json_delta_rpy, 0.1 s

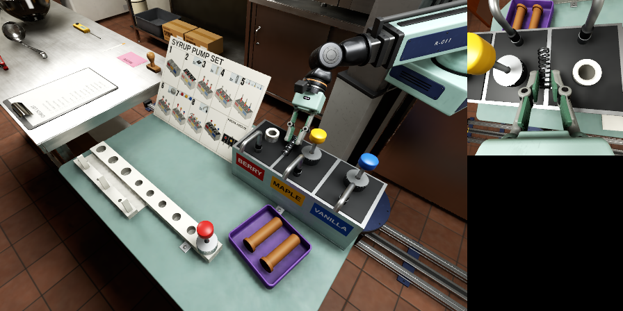R -17 -584 152, 38 -59 -71, -90 -41 -14, 19. Base. Camera 323 -987 634, -57 35 -75, 50 86 2

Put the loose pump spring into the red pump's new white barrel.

{"arm": {"position": {"x": -1.2, "y": -0.7, "z": 8.1}, "rotation": {"roll": -1.3, "pitch": 2.3, "yaw": 2.5}, "grip": 0.13}}
